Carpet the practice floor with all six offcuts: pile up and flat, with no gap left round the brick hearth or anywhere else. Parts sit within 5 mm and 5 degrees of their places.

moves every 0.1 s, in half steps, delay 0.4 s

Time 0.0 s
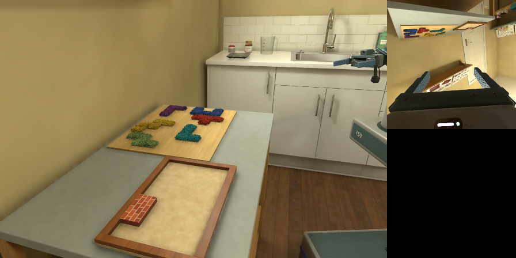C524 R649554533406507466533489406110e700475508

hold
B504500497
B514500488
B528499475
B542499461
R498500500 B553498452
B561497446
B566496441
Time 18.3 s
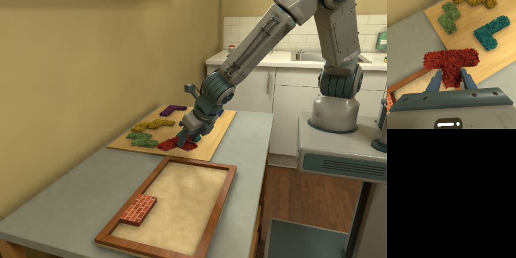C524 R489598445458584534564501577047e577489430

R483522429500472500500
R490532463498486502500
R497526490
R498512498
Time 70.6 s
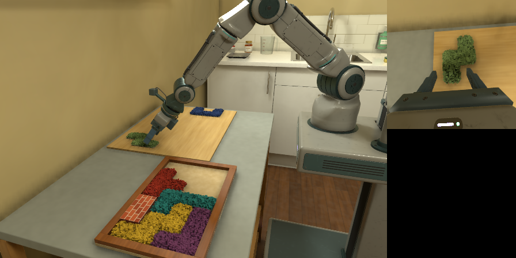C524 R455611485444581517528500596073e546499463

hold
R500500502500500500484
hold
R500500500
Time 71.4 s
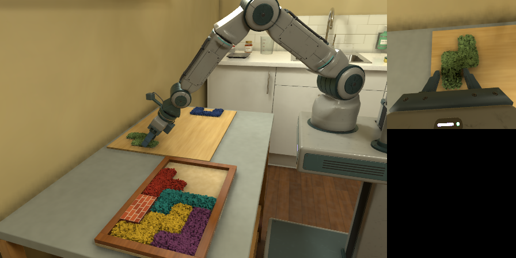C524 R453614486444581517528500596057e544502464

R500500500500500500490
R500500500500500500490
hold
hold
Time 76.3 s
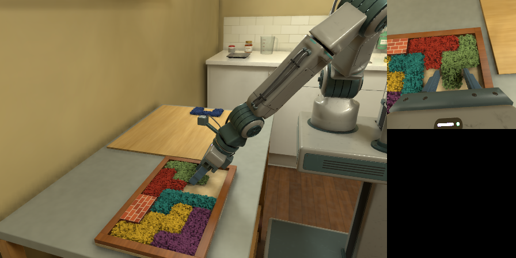C524 R498613424444581517529499596058e590501410

R514468605
R515492615500502498500
R517500619
R517498619
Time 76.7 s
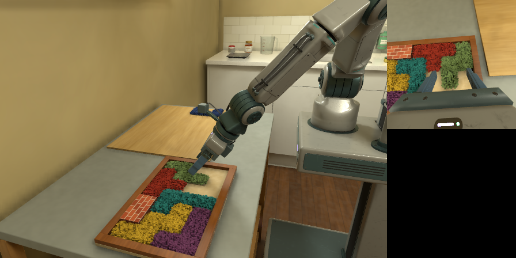C524 R498602430444581517528500596073e593490419

R519500619
R517500617e463472580
R517500617500500498500e466476582
R517500617
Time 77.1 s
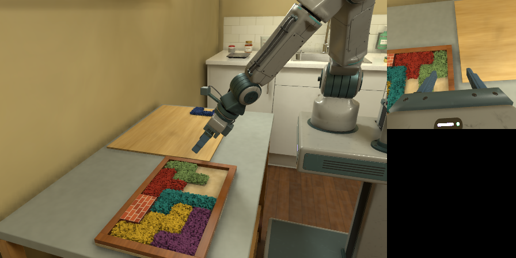C524 R502599453444581517529500596073e586482433

R517500619
R517500621
R517500619500500498500
R517500621
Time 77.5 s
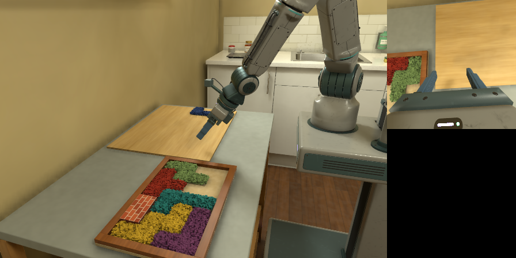C524 R505599476445582517529500596073e579477450

R517498619e488496589
R519500621e490500585
R519500619500502498500e494502583
R519500619e496504585
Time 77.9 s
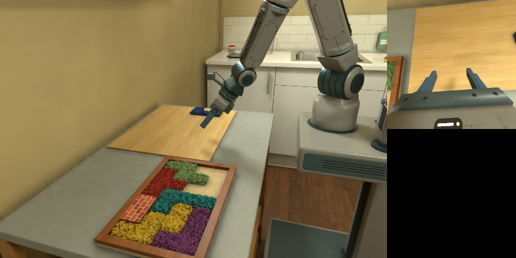C524 R508600500445582517528500596073e575474470

R517500619e498506581
R517500619e497512579
R517500619500500498500e499514574
R515502615e494520569
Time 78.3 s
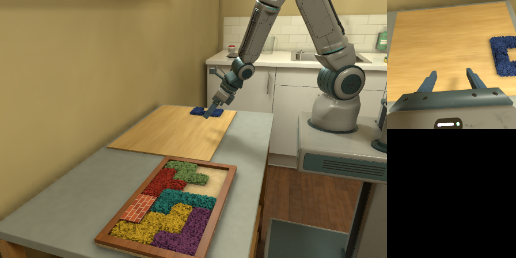C524 R511599524446583517529500596073e573474487

R511512612e484528566
R500522588e475534555
R487530553e467534535
R484526522500500500500
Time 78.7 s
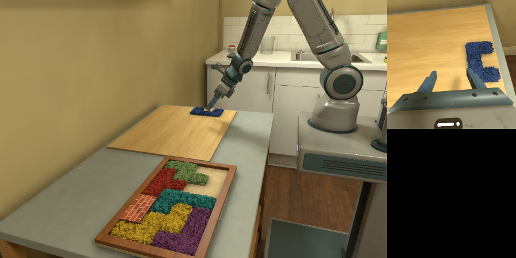C524 R515599548447583516529500596073e572477502

R488514505
R496504502
hold
hold
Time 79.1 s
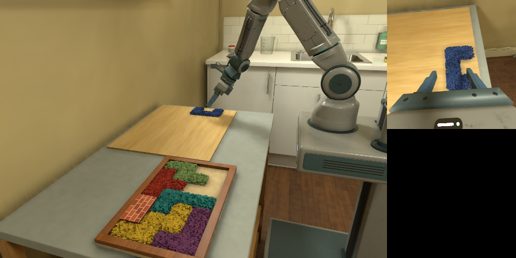C524 R514604563447583516529500596073e567483510

hold
R502500500
hold
hold
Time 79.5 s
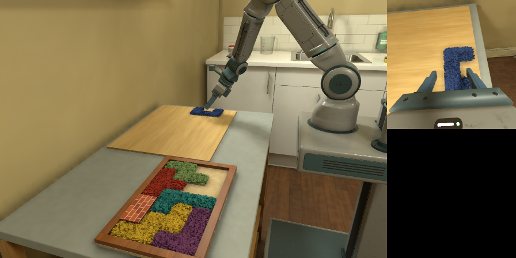C524 R513605564447583516529500596073e566484510

R494512505
R487524507500500498500
R483532508
R482528504
R486522503
R488516503
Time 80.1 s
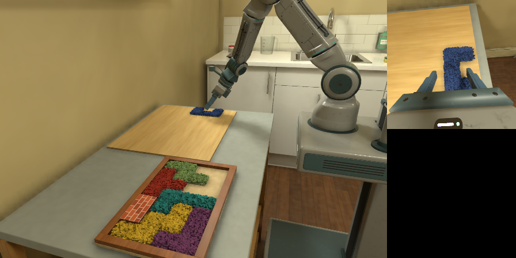C524 R512608565447583516529500596073e564486511

R494510503
hold
hold
R500500502500500500484
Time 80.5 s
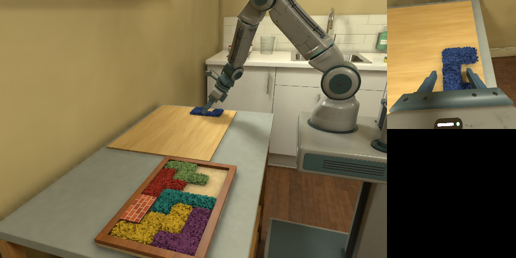C524 R509613565448584516529500596073e560490513

hold
hold
hold
R500500500500500500496
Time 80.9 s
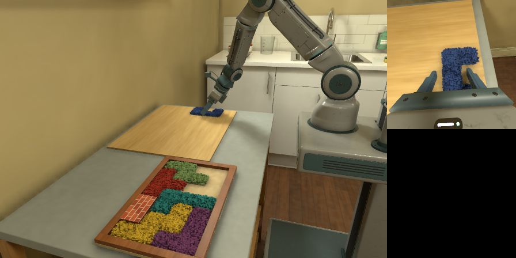C524 R508613566448584516529500596061e560490513

hold
R500500500500500500460
R500500498500500500460
R500500498500500500490
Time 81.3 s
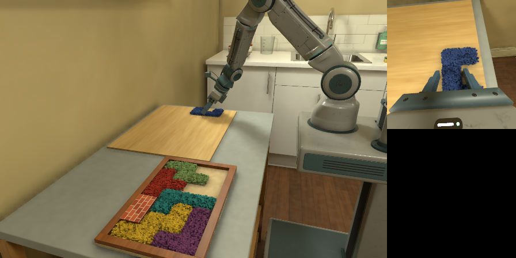C524 R508613566448584516529500596053e560490513

R500500498500500500490
R500500500500500500490
hold
hold
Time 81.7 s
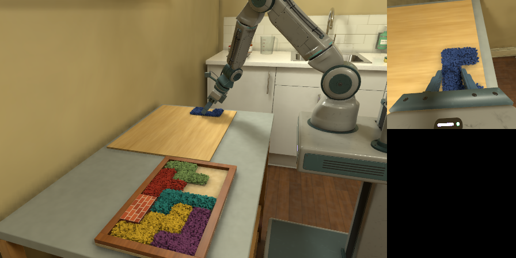C524 R508613566448584516529500596047e560490513

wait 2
R500476500
R499450494500498500500
R501428466500490500500
R502430434500480500500
R499454402500470500500
R499482386498464500500
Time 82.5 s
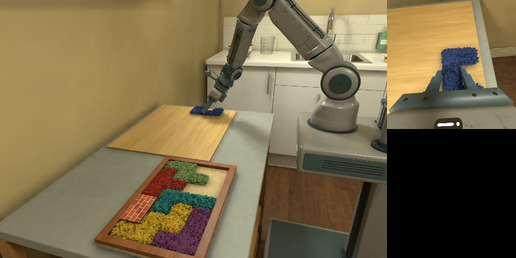C524 R508609565447584516529500596047e563487512

R498500376498462500500e514480460
R500500375500462500500
R502500373500462500500
R502500375500462500500
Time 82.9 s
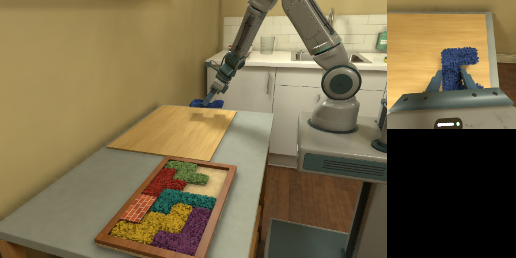C524 R509599548445584506511500599047e572478505

R502502375498462500500
R502500375498462500500
R502500375500462500500
R502500377500462500500
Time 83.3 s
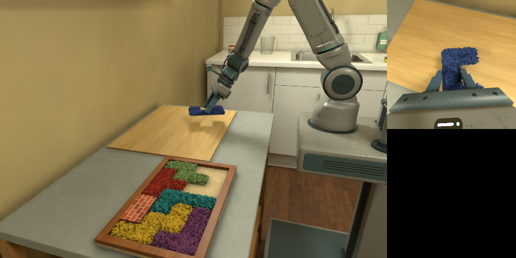C524 R509599523446583492484499599047e575475497

R502500375500462500500
R502500375498462500500
R502500375498462500500
R502500375498462500500
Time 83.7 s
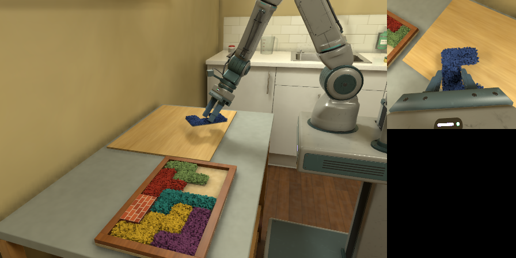C524 R510599497450583478459499591047e576473491

R502500377500462500500
R502498375500462500500
R504498375500462500500e486506461
R504500377498462500500e482508460
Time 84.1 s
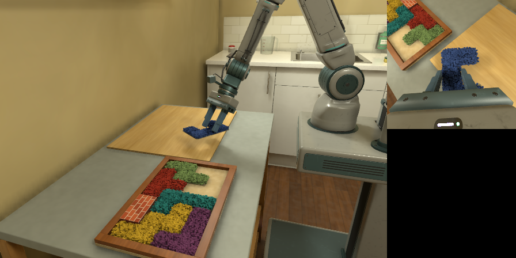C524 R510599472457583465436500577047e576473485

R504500377498462500500
R505500379498462500500
R505502381500462502500
R504508389500466502500
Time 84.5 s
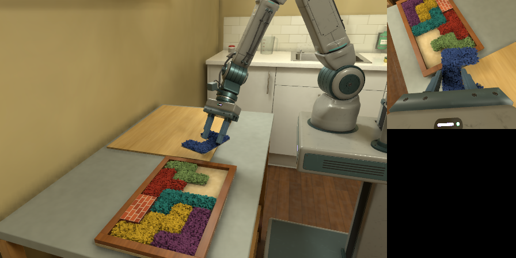C524 R511599447468583455418500557047e573474478

R503522423500476500500
R500532462
R499526492
hold
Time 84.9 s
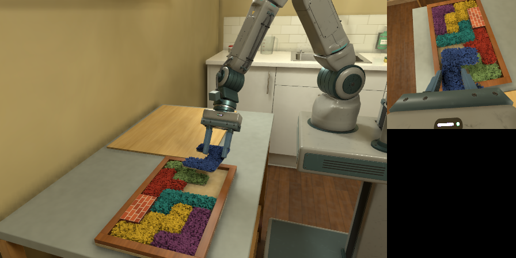C524 R512600423480583448406499534047e569477470

R500500500500498500500
hold
hold
hold
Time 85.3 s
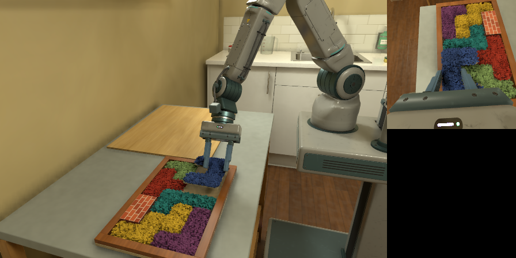C524 R512605418483583447405500530047e564481468

R500508498
R498516496
R498520496500498500500
R500516498
R502516500
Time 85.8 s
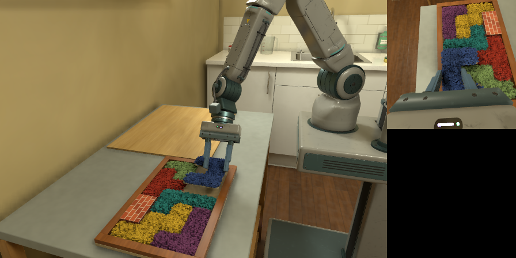C524 R512605418484583447404500529047e564481467

R500516500
R500512502
R500508502
hold
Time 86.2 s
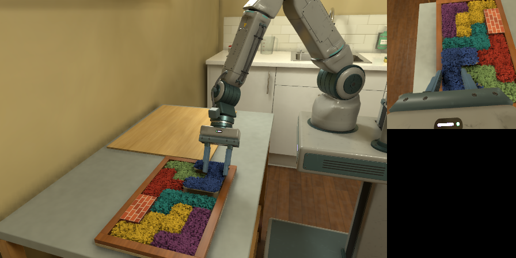C524 R512608418484583447404500528047e561483467

R500504500
hold
hold
hold
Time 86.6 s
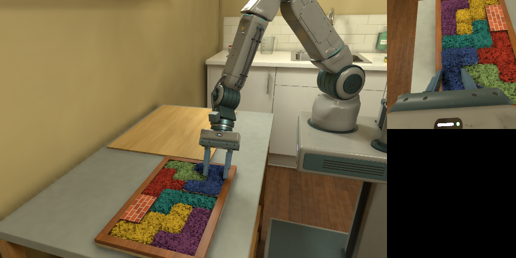C524 R512611418484583447404500528047e559485467

R500500500500500500510
R500500500500500500505
hold
hold
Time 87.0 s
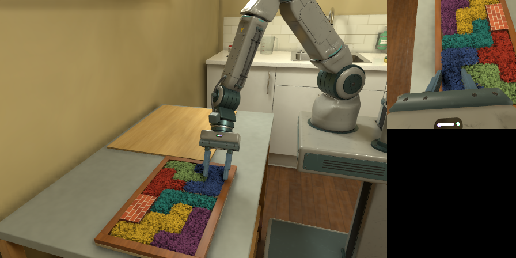C524 R512611418484583447404500528047e559485467

R500486502500500500535
R500462502
R507432505
R517408508
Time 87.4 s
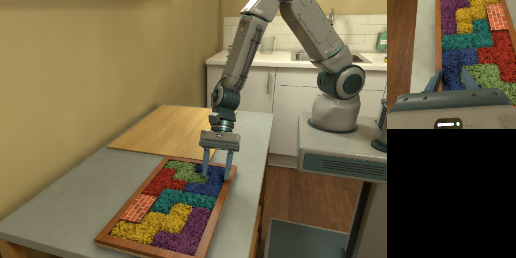C524 R512611418484583447404500528052e559485467

R530394515
R540392520
R538408522
R530432517
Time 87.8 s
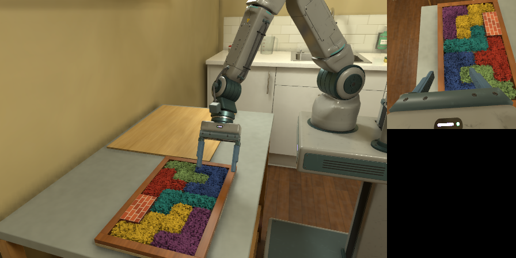C524 R513599419484583447404500528087e569478468

R517460510
R509484505
hold
hold
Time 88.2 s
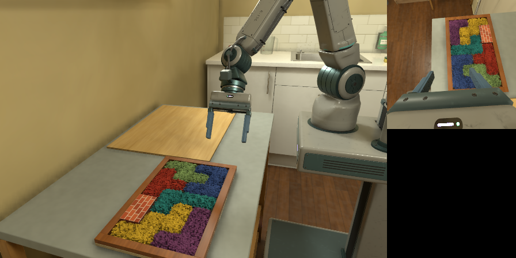C524 R520581423484583447404499528087e587468472

R500500498
hold
hold
hold
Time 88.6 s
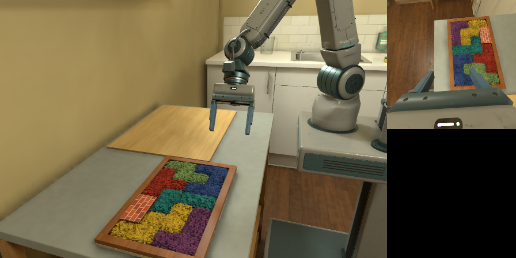C524 R521579423484583447404500528087e590467472

hold
hold
hold
hold
R500500502
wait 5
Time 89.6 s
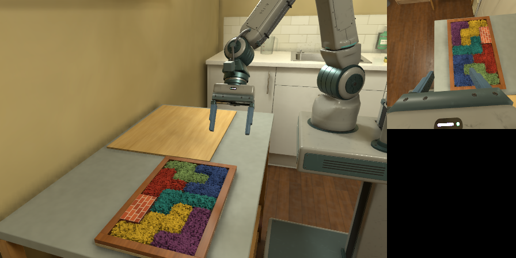C524 R521579423484583447404500528087e590467472

hold
hold
hold
hold
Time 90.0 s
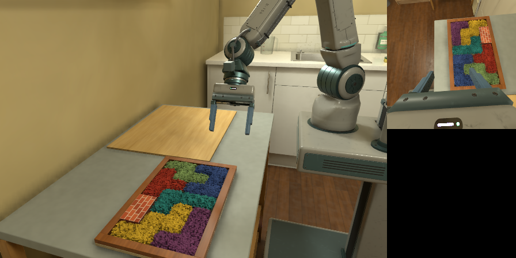C524 R521579423484583447404500528087e590467472

done
